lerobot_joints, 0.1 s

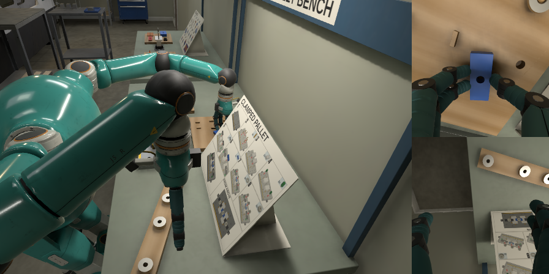R joints 120 110 -68 111 117 -110 -56, 362 -409 260, 0 0 -100, 0 100 0, 126, tips 0 -75 146, 12 74 147, -12 74 147. L joints 104 51 -73 74 -88 90 -29, 603 176 43, -1 0 -100, 28 -96 -1, 23, tips 0 20 145, 12 -20 147, -12 -20 147. Torso joints 417. Base. Camera 346 -761 663, 16 81 -56, 98 -17 3
{"right_j1.pos": 119.7, "right_j2.pos": 110.3, "right_j3.pos": -67.7, "right_j4.pos": 111.2, "right_j5.pos": 116.7, "right_j6.pos": -110.4, "right_j7.pos": -56.3, "right_grip.pos": 100, "right_thumb_x.pos": 0.0, "right_thumb_y.pos": -74.9, "right_thumb_z.pos": 145.6, "right_index_x.pos": 11.5, "right_index_y.pos": 73.7, "right_index_z.pos": 146.7, "right_middle_x.pos": -11.5, "right_middle_y.pos": 73.7, "right_middle_z.pos": 146.7, "left_j1.pos": 103.7, "left_j2.pos": 51.4, "left_j3.pos": -72.7, "left_j4.pos": 73.5, "left_j5.pos": -88.2, "left_j6.pos": 89.9, "left_j7.pos": -28.7, "left_grip.pos": 18, "left_thumb_x.pos": 0.0, "left_thumb_y.pos": 20.4, "left_thumb_z.pos": 145.5, "left_index_x.pos": 11.5, "left_index_y.pos": -19.8, "left_index_z.pos": 146.6, "left_middle_x.pos": -11.5, "left_middle_y.pos": -19.6, "left_middle_z.pos": 146.8, "t1.pos": 417.4, "forward.pos": 0.0, "left.pos": 0.0, "turn_left.pos": 0.0}

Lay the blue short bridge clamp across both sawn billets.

{"right_j1.pos": 119.7, "right_j2.pos": 110.4, "right_j3.pos": -67.8, "right_j4.pos": 111.3, "right_j5.pos": 116.7, "right_j6.pos": -110.4, "right_j7.pos": -56.3, "right_grip.pos": 100, "right_thumb_x.pos": 0.0, "right_thumb_y.pos": -74.9, "right_thumb_z.pos": 145.6, "right_index_x.pos": 11.5, "right_index_y.pos": 73.6, "right_index_z.pos": 146.8, "right_middle_x.pos": -11.5, "right_middle_y.pos": 73.6, "right_middle_z.pos": 146.8, "left_j1.pos": 106.7, "left_j2.pos": 53.0, "left_j3.pos": -71.3, "left_j4.pos": 75.1, "left_j5.pos": -86.3, "left_j6.pos": 93.7, "left_j7.pos": -37.6, "left_grip.pos": 6, "left_thumb_x.pos": 0.0, "left_thumb_y.pos": 7.8, "left_thumb_z.pos": 141.3, "left_index_x.pos": 11.5, "left_index_y.pos": -9.9, "left_index_z.pos": 143.7, "left_middle_x.pos": -11.5, "left_middle_y.pos": -8.8, "left_middle_z.pos": 143.5, "t1.pos": 417.6, "forward.pos": -0.2, "left.pos": 0.1, "turn_left.pos": 0.0}
